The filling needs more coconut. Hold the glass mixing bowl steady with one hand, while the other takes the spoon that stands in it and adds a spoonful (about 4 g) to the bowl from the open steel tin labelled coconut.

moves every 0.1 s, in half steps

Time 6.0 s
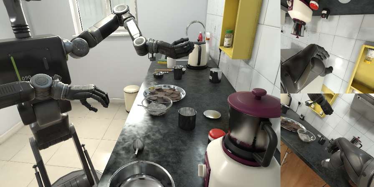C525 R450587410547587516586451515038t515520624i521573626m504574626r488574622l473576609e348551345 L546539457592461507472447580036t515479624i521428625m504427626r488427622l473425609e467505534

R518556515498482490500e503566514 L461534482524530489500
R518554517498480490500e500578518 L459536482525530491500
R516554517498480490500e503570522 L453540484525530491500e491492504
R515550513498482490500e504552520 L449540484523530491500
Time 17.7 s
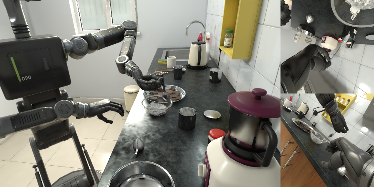C525 R461606422551582525574443535044t515517624i521576626m504577626r488577622l473579609e354574355 L515570432594483471513438577000t516458624i522446620m502449619r487427622l473425609e475527534

R528500533 L552482456490460502500
R528500533 L552482456490460502500
R527500531 L550482456490462502500
R528498533 L550482456490462502500
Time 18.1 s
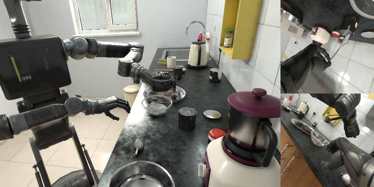C525 R467607428551582525574443535044t515517624i521576626m504577626r488577622l473579609e361577361 L525568425599484496494443582000t516458624i522446620m502449619r487427622l473425609e483556521

R526498535 L550482458490460500500
R528500533 L549486461490460500500
R528500533 L545496461491460498500
R526500533 L542504466493462497500
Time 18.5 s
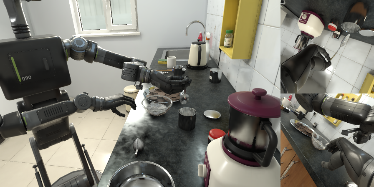C525 R474607436551582525574443535044t515517624i521576626m504577626r488577622l473579609e368578367 L537566417595486529468448580000t516458624i522446620m502449619r487427622l473425609e485573498

R523500532 L538508469493462495500
R520498526 L535508472493464495500
R513498520 L526506478493472495500
R507498513 L517502484495480497500
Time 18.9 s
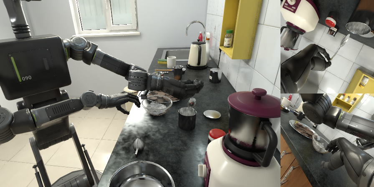C525 R478607441551582525574443535044t515517624i521576626m504577626r488577622l473579609e373579372 L544568413585486550450453572000t516458624i522446620m502449619r487427622l473425609e483578480

L507500492
hold
hold
hold
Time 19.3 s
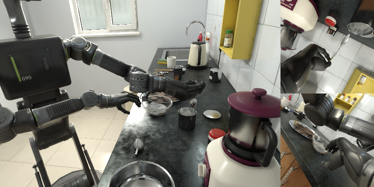C525 R479607441552582525574443535044t515517624i521576626m504577626r488577622l473579609e373579373 L545568412584486553447453571000t516458624i522446620m502449619r487427622l473425609e483578476

hold
hold
L496496501
L495496503
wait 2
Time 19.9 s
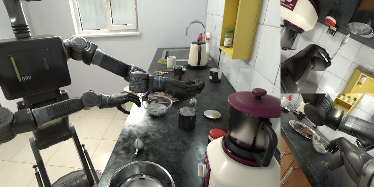C525 R479607441552582525574443535044t515517624i521576626m504577626r488577622l473579609e373579373 L544568412584486552448453571000t516458624i522446620m502449619r487427622l473425609e483578477

hold
R510498506t500504500i500496500m500497500r500497500l500498500
R523498513t500506500i500494500m500494500r500495500l500496500
R538500522500502498500i500494500r500495500l500496500
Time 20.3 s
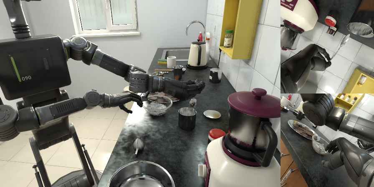C525 R482607443552582525574443535036t515521624i521572626m504573626r488573622l473576609e375578375 L544568412584486552448453571000t516458624i522446620m502449619r487427622l473425609e483578477

R547504527t500504500i500494500m500494500r500495500l500496500
R544510525t500504500i500494500m500494500r500495500l500496500
R535516519i500494500m500494500r500495500l500496500
R521516512t500504500i500493500m500494500r500495500l500495500
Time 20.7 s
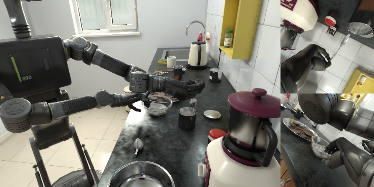C525 R491611448552582524574442535025t515526624i521565626m504566626r488567622l473571609e382577384 L544569413584486553448453571000t516458624i522446620m502449619r487427622l473425609e483578477

R512512508t500504500i500493500m500494500r500495500l500495500e511506524
R505506503t500504500i500493500m500494500r500499500l500495500e506506517
R500502500t500504500i500493500m500494500r500501500l500495500e502504508
Rt500504500i500493500m500494500l500495500e501500504
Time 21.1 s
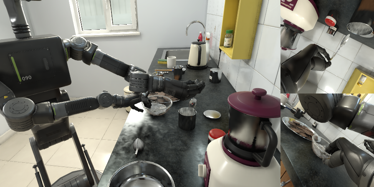C525 R493612448552582524574442535013t515530624i521557626m504559626r488566622l472565609e383578387 L544568412584486552448453571000t516458624i522446620m502449619r487427622l473425609e483578477

Rt500504500i500493499m500496499l500495500
Rt500505500i500498499m500500499l500495500
Rt500505500m500501499l500494500
Rt500505500l500494500
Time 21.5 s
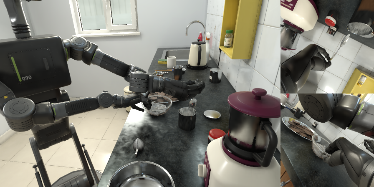C525 R493612448552582524574442535007t515535624i521556626m504559625r488567622l472558609e383578387 L544569412584486553448453571000t516458624i522446620m502449619r487427622l473425609e483578477

Rt500505500l500494500
Rt500505500
Rt500505500
Rt500501499i500497499r500499500
Rt501511495i499491497m500496498r500498499
Rt502522490i499485494m500493497r500496499
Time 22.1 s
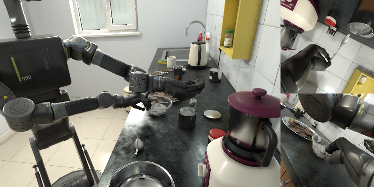C525 R493612448552582524574442535002t515540624i521555626m504558625r488566622l472553609e383578387 L544568412584486552448453571000t516458624i522446620m502449619r487427622l473425609e483578477

Rt504529486i498482492m501491496r500495499
R494496501r500496499
hold
R496496501i503482492r500496499
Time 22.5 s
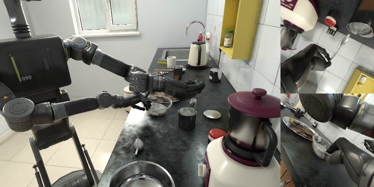C525 R492612448552582524574442535000t513542623i516555625m505557625r487564621l472553609e383578387 L544568412584486552448453571000t516458624i522446620m502449619r487427622l473425609e483578477

hold
hold
Le507486505
Le518466508
Le525450511
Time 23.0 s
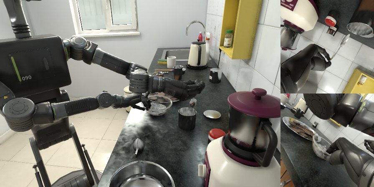C525 R492612448552582524574442535000t513542623i517555625m505557625r487564621l472553609e383578387 L544569412584486552447453571000t516458624i522446620m502449619r487427622l473425609e484575478

Le523448511
L498496500e520450508
Le518450506
Le515450505
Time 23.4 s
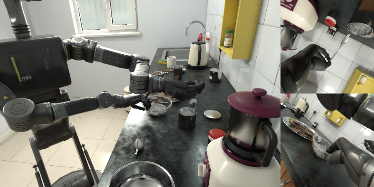C525 R493612448552582524574442535000t513542623i517555625m505557625r487564621l472553609e383578387 L544569412584485553447453571000t516458624i522446620m502449619r487427622l473425609e489564479

Le513452503
Le512450499
Le510450500
Le508452498
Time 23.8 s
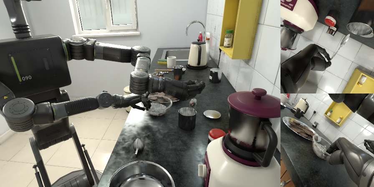C525 R493612448552582524574442535000t513542623i517555625m505557625r487564621l472553609e383578387 L544568412584485553447453571000t516458624i522446620m502449619r487427622l473425609e491554479

Le506454499
Le505454495
Le503452493
Le501452487
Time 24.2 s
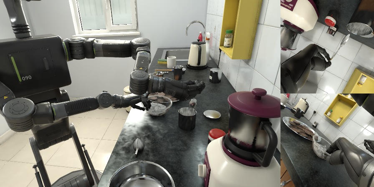C525 R493612448552582524574442535000t513542623i517555625m505557625r487564621l472553609e383578387 L544568412584485553447453571000t516458624i522446620m502449619r487427622l473425609e492544478

Rt507527487i503481492m499492497 Le500450490
Le500464490
hold
Ri503480491m501494497
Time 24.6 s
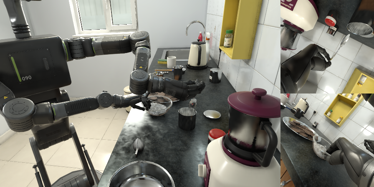C525 R492612448552582524574442535000t513541624i516554625m503557625r487563621l472553609e383578387 L544568412584485553447453571000t516458624i522446620m502449619r487427622l473425609e492536476

hold
hold
Ri500483493
Rt504527487i499484493m500493497
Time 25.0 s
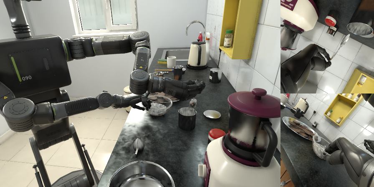C525 R493612448552582524574442535000t517541624i524555626m504557625r487563621l472553609e383578387 L544568412584486553447453571000t516458624i522446620m502449619r487427622l473425609e492536476

Ri498485494
Ri496487494
Ri497485494m500494497
hold
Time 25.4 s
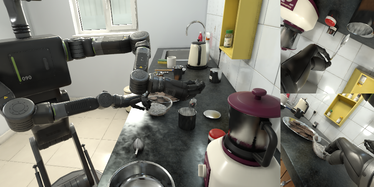C525 R492612448552582524574442535000t517542624i523555626m503557625r487563621l472553609e383578387 L544568412584486553447453571000t516458624i522446620m502449619r487427622l473425609e492536476

hold
hold
L496512501502498500500
L496528499
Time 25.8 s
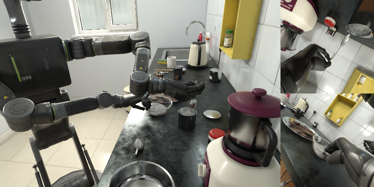C525 R492612448552582524574442535000t517542624i524555626m503557625r487563621l472553609e383578387 L544571412583485553447453570000t516458624i522446620m502449619r487427622l473425609e492537475

L495548495504496501500
Rt502526487i496484493r500497499 L495560495507494503500
L495566495509494502500
L495562497507496503500e493526469
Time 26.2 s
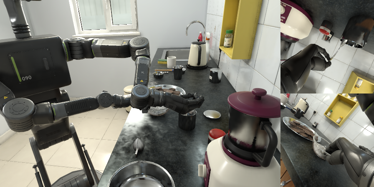C525 R492612448552582524574442535000t516542624i520555626m503557625r487563621l472553609e383578387 L544582411582484555445449566000t516458624i522446620m502449619r487427622l473425609e491543470

Ri499482491 L496552499504498501500
L498538498504500501500
Ri501481491 L499528496510502506500
Ri503479490 L501522494517502511500
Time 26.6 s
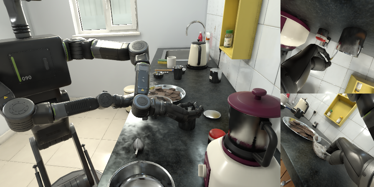C525 R493612448552582524574442535000t515542623i521555626m503557625r487563621l472553609e383578387 L544592411582483555447443563000t516458624i522446620m502449619r487427622l473425609e490547466

Ri502480491 L502518491523502513500
Rt502526487i497484493 L500516490528502514500
L499518494528502516500
Ri500481492m501493497 L498518498526502515500
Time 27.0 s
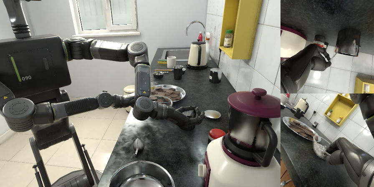C525 R492612448552582524574442535000t515542623i519555626m503557625r487563621l472553609e383578387 L545596408585482550454427551000t516459624i522446620m502449619r487427622l473425609e489547462

L497516503523502513500
Rt502525488i499482492 L497514505521500512500
Rt498526487i493489495 L497510503519500510500
L497506503516500509500
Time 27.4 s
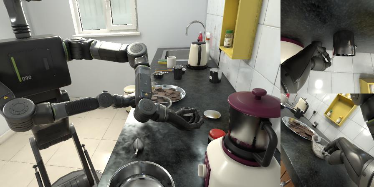C525 R493612448552582524574442535000t518541624i526554626m504557625r487564621l472553609e383578387 L545599409586482547461417539000t516459625i522446620m503451617r487427622l473425609e488548460

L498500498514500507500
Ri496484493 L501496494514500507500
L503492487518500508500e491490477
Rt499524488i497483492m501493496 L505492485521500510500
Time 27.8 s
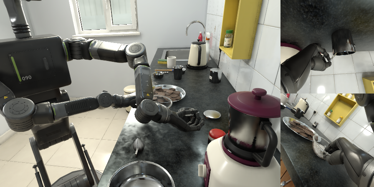C525 R492612449552582524574442535000t517542623i524555626m504557625r487564621l472553609e383578387 L546599408587481545466411530000t517459625i522446620m503451617r487427622l473425609e487548457

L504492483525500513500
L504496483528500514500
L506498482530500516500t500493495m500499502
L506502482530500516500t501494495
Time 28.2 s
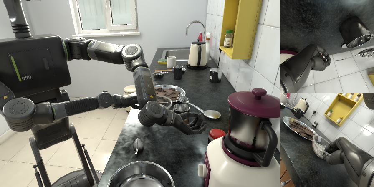C525 R493612448552582524574442535000t517542623i523555626m504557625r487564621l472553609e383578387 L548599404589482541475404512000t516453622i522448619m504456615r487427622l473425609e484548450

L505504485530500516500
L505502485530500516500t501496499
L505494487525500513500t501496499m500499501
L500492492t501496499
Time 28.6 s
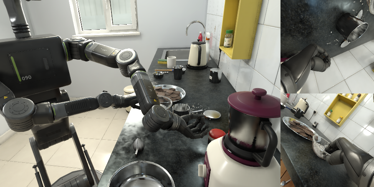C525 R493612448552582524574442535000t517542623i523555626m504557625r487564621l472553609e383578387 L550600400591484538487401490000t515457622i522450618m505456615r487427622l473425609e478551441

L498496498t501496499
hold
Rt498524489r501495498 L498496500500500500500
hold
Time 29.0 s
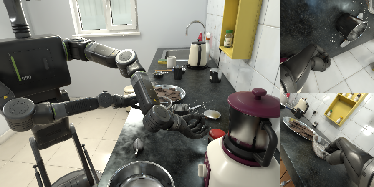C525 R493612449552582524574442535000t517542623i523555626m504557625r487564621l472553609e383578387 L550600400591484538487401490000t516457623i522450618m505456615r487427622l473425609e478551441

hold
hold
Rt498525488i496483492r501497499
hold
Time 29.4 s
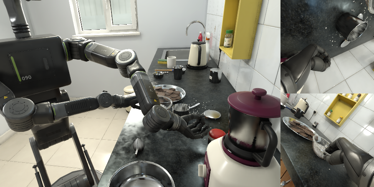C525 R493612448552582524574442535000t514542623i518555625m504557625r488563621l472553609e383578387 L550600400591484538487401490000t516457623i522450618m505456615r487427622l473425609e478551440

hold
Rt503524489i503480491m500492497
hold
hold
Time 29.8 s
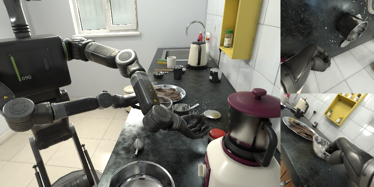C525 R493612448552582524574442535000t514542623i522555625m504557625r489563621l472553609e383578387 L550600400591484538487401490000t516457623i522450618m505456615r487427622l473425609e478551440

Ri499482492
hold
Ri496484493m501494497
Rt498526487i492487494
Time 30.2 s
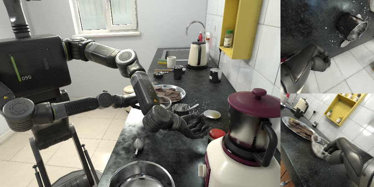C525 R493612448552582524574442535000t516541624i525554625m504557625r489564621l472553609e383578387 L550600400591484538487401490000t516457623i522450618m505456615r487427622l473425609e478551441

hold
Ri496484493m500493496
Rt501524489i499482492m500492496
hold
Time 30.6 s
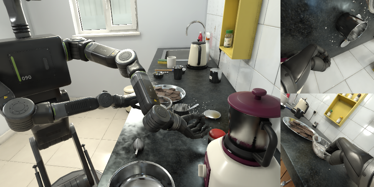C525 R493612448552582524574442535000t514542623i523555626m504557625r488564621l472553609e383578387 L550600400591484538487401490000t516457623i522450618m505456615r487427622l473425609e478551441

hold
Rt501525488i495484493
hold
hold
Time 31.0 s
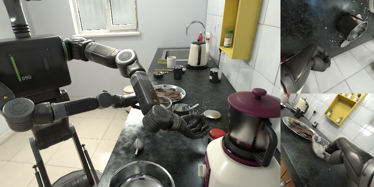C525 R492612449552582524574442535000t515541624i522554626m504557625r488564621l472553609e383578387 L550600400591484538487401490000t516457623i522450618m505456615r487427622l473425609e478551441

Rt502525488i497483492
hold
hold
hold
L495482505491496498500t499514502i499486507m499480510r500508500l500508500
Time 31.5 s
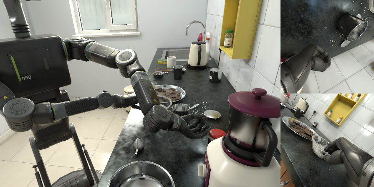C525 R493612448552582524574442535000t516541624i525554626m504557625r489564621l472553609e383578387 L550600400591484538487401490000t516457623i522450618m505456615r487427622l473425609e478551440

L493466508483490496500t499520502i500481507m498475510r500502500l500503500
L494450511474484495500t499524502i500479506m499470509r500495500l500496500
L492444512468482495500t500521500i499479501m500477502r500489500l500487500
L493440514466480493500t500519500i499480501m501485501r500487500l500483500
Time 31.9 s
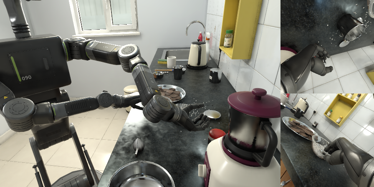C525 R493612448552582524574442535000t516541624i525554626m504557625r489564621l472553609e383578387 L549592402587489549484401505038t515480625i522428625m503426625r487425622l472423610e481546445

L491442514466480493500t500519499i499480500m501483500r500485500l500484498
L491446514468478493500t500519500i500483500m500481500r500482500l500487497
L493450514468478493500t500518499i500484499m500479499r500479500l501490496
L493458514468478495500t501515498i500488499m500483499r500486500l499487494
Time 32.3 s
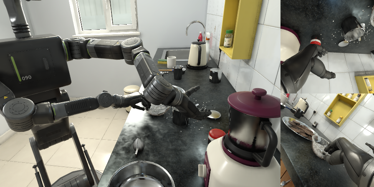C525 R493612448552582524574442535000t516541624i525554626m504557625r489563621l472553609e383578387 L547581405578498563477406526085t515503625i521404626m504403626r487404622l473406607e484540450

Rt502526488i494482491 L493466516466478495500m500490500r500491499
L493476514468478493500i500495499m500496500r500495499
L493480516468478493500e510486516
L491482514468478495500r500498500
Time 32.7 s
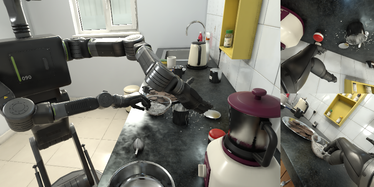C525 R493612448552582524574442534000t517540624i528553625m504556625r489563621l472553609e383578387 L546577408567511573468416543096t515512623i521394624m504394625r487394621l472396602e486536454

L493484516468478495500
Ri492482491 L493486516468476495500
L493488516468476495500
R496498501 L491488514468476495500
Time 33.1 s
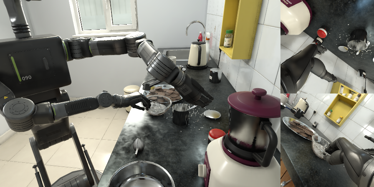C525 R492612449552582524574442535000t514541624i520554625m504557625r488564621l472553609e383578387 L545575412555527579457429555096t516512623i521394624m504394625r487393621l471396602e488535460

Rt505526488i500482492 L493490516468476495500
L493492516468476495500
L493492516468476495500
L493494516468476495500
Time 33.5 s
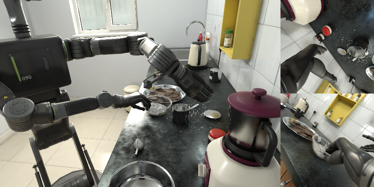C525 R493612448552582524574442535000t514541624i520554625m504557625r488563621l472553609e383578387 L543574415542544579444444561096t516512623i521394624m504394625r487393621l471396602e490535466

L494494518471476496500
L492496518471476496500
Rt507526488 L492498518471476496500
L494500518471474496500
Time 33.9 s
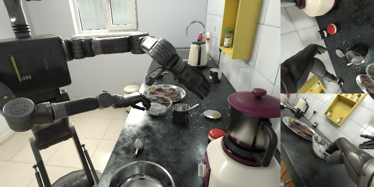C525 R492612448552582524574442535000t514541624i520554625m504557625r488563621l472553609e383578387 L542575418531560574432460561096t516512623i521394624m504394625r487393621l471396602e491536472

L494500518469474497500e507502533
L492500518469474497500e504500536
L492502518471474496500
L492504518471474496500
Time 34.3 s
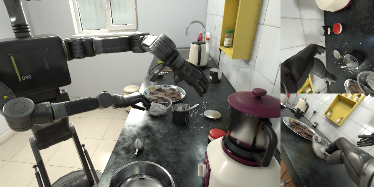C525 R492612448552582524574442535000t514541624i520554626m504557625r489563621l472553609e383578387 L541576421519575564420475554096t516512623i521394624m504394625r487393621l471396602e492536480

L494506518471474498500
L494506520469474499500
L492508520471476498500
L492506520471474496500
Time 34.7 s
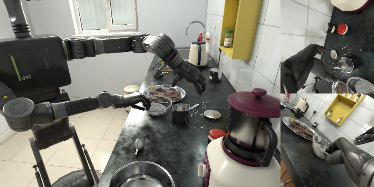C525 R492612448552582524574442535000t514541624i520554626m504557625r489563621l472553609e383578387 L539578425510587548410487542096t516512623i521394624m504394625r487393621l471396602e492539488

L492508518471474498500
Rt507526488i499481491r499498500 L492510520471474498500
L490512521471474498500
L490512521469474501500
